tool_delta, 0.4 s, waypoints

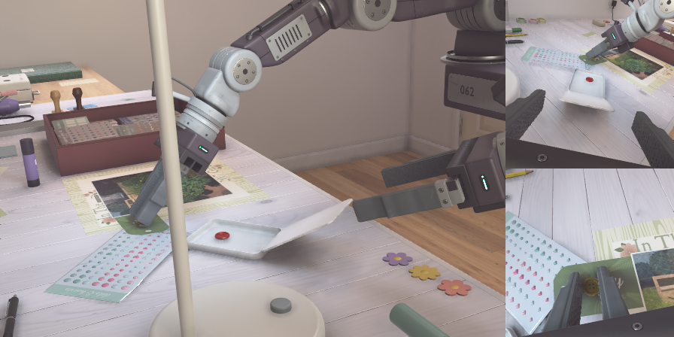R -185 335 836, -58 76 -31, -47 0 88, 21. L 140 257 672, -84 35 43, 45 0 89, 108. Camera 358, -2 31 95, 100 5 0

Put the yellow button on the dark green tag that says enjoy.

R499500499500500500515 L500500500
